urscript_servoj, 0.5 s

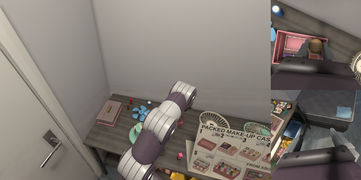R joints 93 -15 33 140 88 47 30, 212 -425 262, 71 -27 -65, -35 -94 0, 94. L joints 18 47 21 77 118 -22 95, 556 429 88, 26 43 -86, 84 -55 -2, 47. Torso joints 726. Base. Head 59 41. Camera -15 73 811, 39 65 -66, 86 -52 0
servoj([1.6204, -0.2624, 0.5737, 2.4380, 1.5306, 0.8153, 0.5185]) # right
rq_move(0) # right
servoj([0.3183, 0.8269, 0.3597, 1.3509, 2.0535, -0.3800, 1.6544]) # left
rq_move(128) # left
set_torso([0.726])
set_base([0.000, 0.000, 0.0000])
set_head([1.0298, 0.7147])

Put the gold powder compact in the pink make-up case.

servoj([0.3152, 0.8702, 0.4340, 1.2695, 1.9384, -0.3539, 1.7849]) # left
rq_move(154) # left
set_base([0.000, 0.000, 0.0001])
